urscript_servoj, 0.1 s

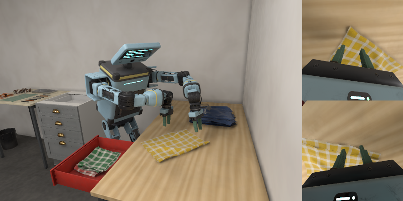R joints 105 1 -94 89 82 -87 78, 420 73 895, 1 -3 -100, -20 98 -3, 42. L joints 116 16 -108 63 92 -66 -123, 658 117 912, 22 -3 -98, 15 -99 7, 46. Torso joints 441. Base. Camera 1297 -821 1448, -73 63 -29, 66 75 -5
servoj([1.8382, 0.0141, -1.6459, 1.5555, 1.4370, -1.5185, 1.3527]) # right
rq_move(158) # right
servoj([2.0169, 0.2765, -1.8820, 1.0937, 1.6114, -1.1571, -2.1473]) # left
rq_move(148) # left
set_torso([0.441])
set_base([0.000, 0.000, 0.0000])

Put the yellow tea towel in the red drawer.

servoj([1.8184, -0.0400, -1.6351, 1.4834, 1.4210, -1.5075, 1.4570]) # right
servoj([1.9975, 0.2240, -1.8805, 1.0111, 1.6094, -1.1768, -2.2660]) # left
set_base([0.000, 0.000, 0.0005])
